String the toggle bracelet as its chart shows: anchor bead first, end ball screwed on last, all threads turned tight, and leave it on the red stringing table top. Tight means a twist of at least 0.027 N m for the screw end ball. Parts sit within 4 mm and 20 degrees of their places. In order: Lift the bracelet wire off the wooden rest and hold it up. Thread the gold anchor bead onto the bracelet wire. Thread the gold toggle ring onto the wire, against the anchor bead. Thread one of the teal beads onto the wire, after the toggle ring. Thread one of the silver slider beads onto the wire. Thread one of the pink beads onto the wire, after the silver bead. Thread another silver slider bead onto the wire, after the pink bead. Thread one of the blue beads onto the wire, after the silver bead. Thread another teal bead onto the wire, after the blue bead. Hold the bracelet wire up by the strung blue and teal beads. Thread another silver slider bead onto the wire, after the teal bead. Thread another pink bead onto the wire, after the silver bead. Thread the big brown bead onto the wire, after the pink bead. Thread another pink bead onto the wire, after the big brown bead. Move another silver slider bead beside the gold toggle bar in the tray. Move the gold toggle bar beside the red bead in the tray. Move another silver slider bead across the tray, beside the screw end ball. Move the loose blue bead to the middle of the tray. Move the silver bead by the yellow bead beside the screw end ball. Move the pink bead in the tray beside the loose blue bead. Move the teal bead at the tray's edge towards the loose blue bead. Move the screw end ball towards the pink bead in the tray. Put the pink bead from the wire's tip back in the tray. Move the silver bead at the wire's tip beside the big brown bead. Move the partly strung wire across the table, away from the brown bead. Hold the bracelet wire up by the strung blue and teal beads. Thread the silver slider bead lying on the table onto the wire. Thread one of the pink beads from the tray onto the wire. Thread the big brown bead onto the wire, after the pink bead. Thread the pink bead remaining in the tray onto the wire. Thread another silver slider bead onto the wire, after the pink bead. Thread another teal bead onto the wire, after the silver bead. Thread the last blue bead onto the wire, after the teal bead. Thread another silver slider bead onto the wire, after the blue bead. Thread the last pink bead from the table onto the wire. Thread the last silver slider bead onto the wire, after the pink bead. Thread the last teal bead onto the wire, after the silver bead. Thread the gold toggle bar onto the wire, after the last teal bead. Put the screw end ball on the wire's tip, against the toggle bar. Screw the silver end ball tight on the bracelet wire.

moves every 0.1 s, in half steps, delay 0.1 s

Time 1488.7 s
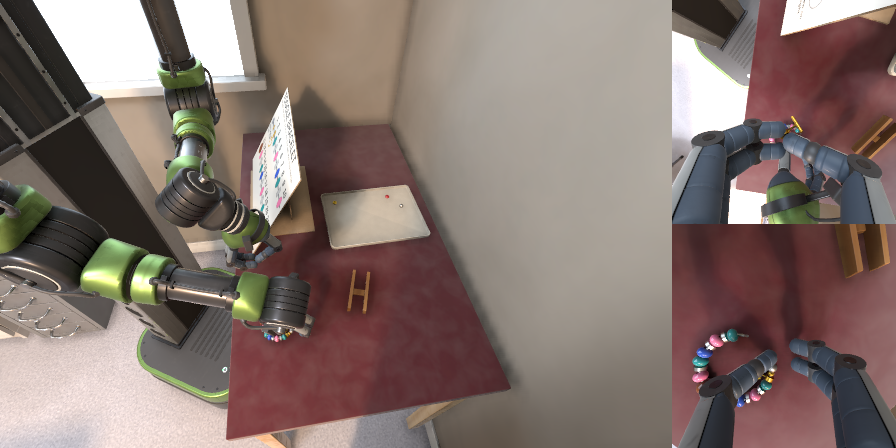C550 R481678320528595512591478465014t500484646i512515646m488514647e399596315 L458648344500600500595500530000t500508629i512493631m488495630e416598421

hold
hold
hold
hold
hold
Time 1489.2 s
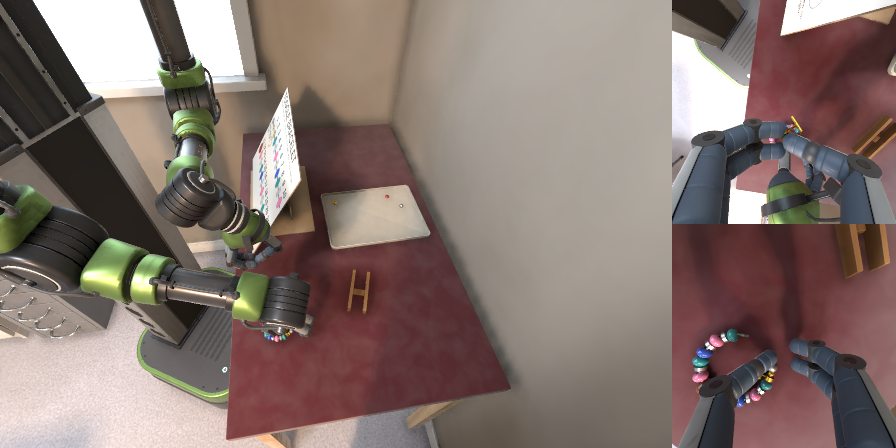C550 R481678320528595512591478465014t500484646i512515646m488514647e399596315 L458648344500600500595500530000t500508629i512493631m488495630e416598421

hold
hold
hold
hold
hold
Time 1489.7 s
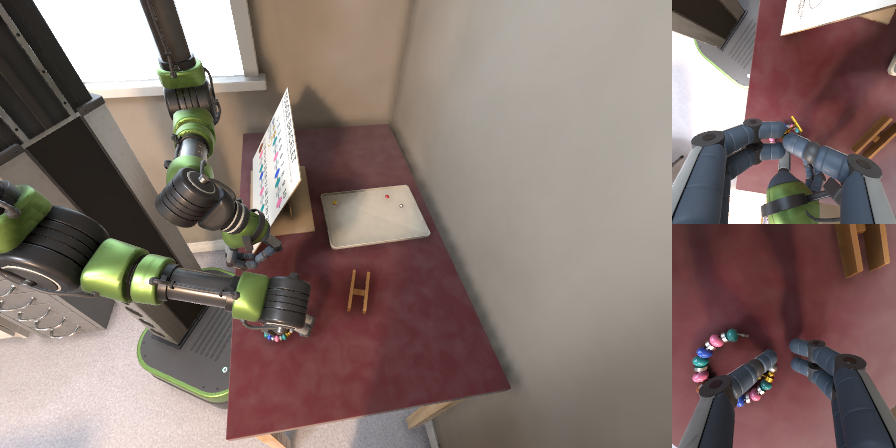C550 R481678320528595512591478465014t500484646i512515646m488514647e399596315 L458648344500600500595500530000t500508629i512493631m488495630e416598421

hold
hold
hold
hold
hold
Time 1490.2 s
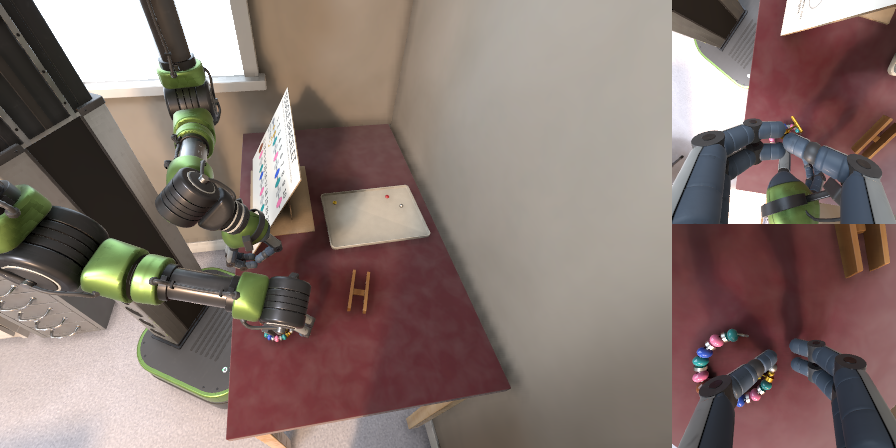C550 R481678320528595512591478465014t500484646i512515646m488514647e399596315 L458648344500600500595500530000t500508629i512493631m488495630e416598421

hold
hold
hold
hold
hold
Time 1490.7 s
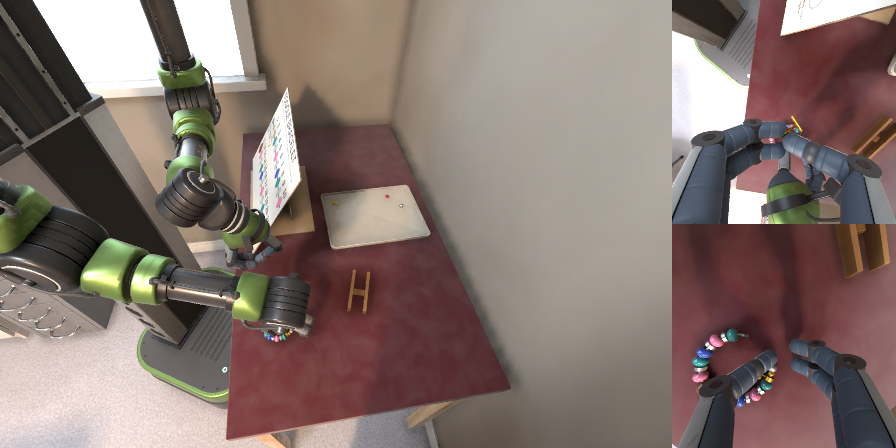C550 R481678320528595512591478465014t500484646i512515646m488514647e399596315 L458648344500600500595500530000t500508629i512493631m488495630e416598421

hold
hold
hold
hold
hold
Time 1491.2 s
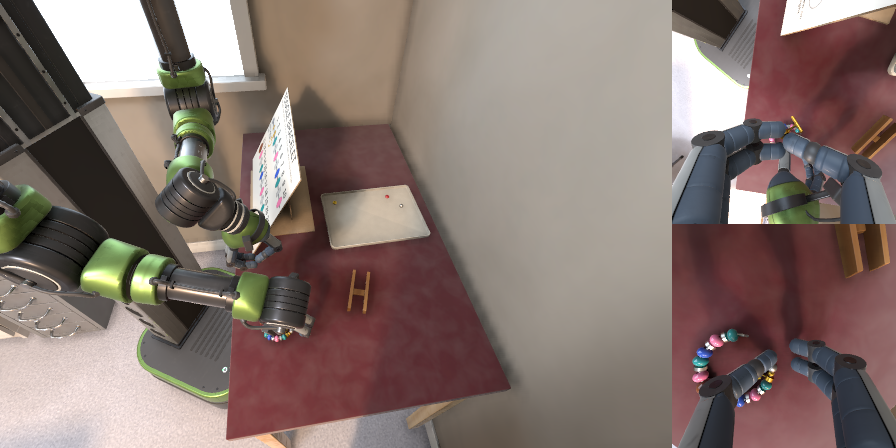C550 R481678320528595512591478465014t500484646i512515646m488514647e399596315 L458648344500600500595500530000t500508629i512493631m488495630e416598421

hold
hold
hold
hold
hold
